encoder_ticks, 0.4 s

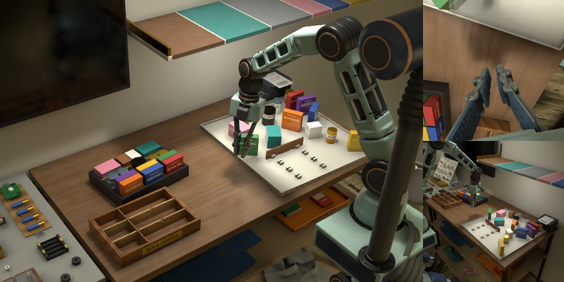R joints -17 26 -12 104 16 51 56, 498 96 116, -2 12 -99, -86 -50 -4, 13. Torso joints 251. Base. Camera -628 1072 1163, 66 -50 -56, -59 -81 3
1856,2349,1914,3235,2226,2629,2685,13,251,0,0,2048

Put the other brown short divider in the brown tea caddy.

1962,2358,1864,3232,2267,2646,2676,13,251,0,0,2048
